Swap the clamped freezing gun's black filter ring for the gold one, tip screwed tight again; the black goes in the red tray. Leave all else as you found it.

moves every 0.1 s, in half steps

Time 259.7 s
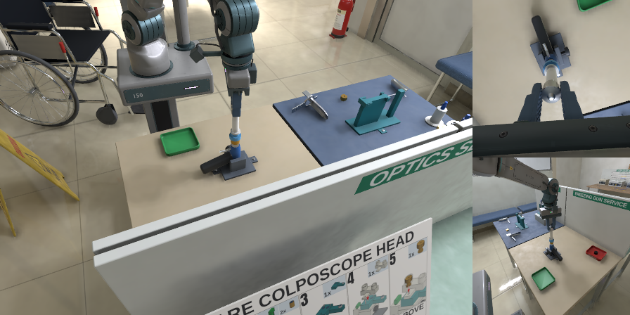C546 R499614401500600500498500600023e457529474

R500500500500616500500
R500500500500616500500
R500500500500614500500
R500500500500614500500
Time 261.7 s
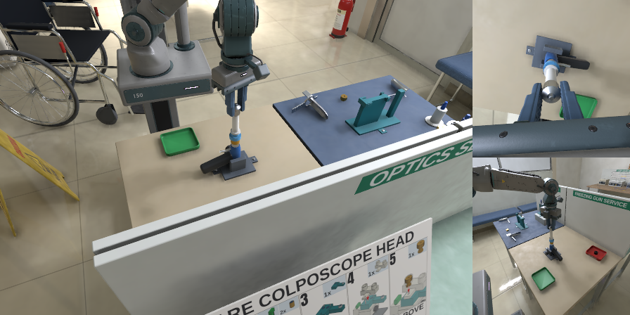C546 R499614402500600500418501443023e485546488

R500498500500608500500
R500498500499570502500
hold
hold
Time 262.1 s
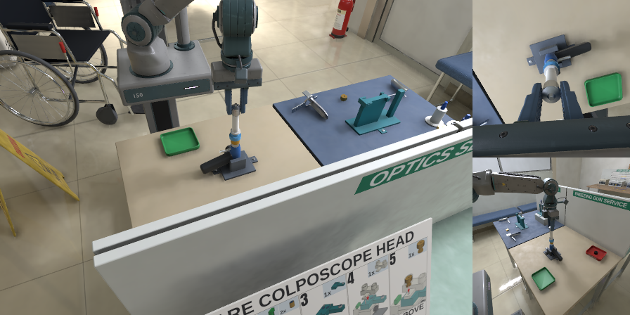C546 R499614402500600500402500481023e490550488

hold
R500498500500500500512
hold
hold
hold
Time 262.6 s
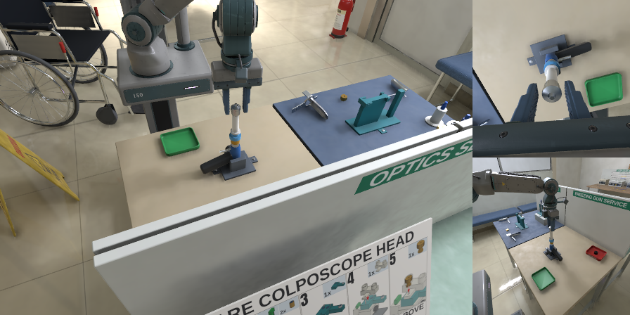C546 R499614402501600500402501481035e489550488

R500500500499476502500
R500500500500432500500
R498500499500398500500
R498500499500386500500e472472494
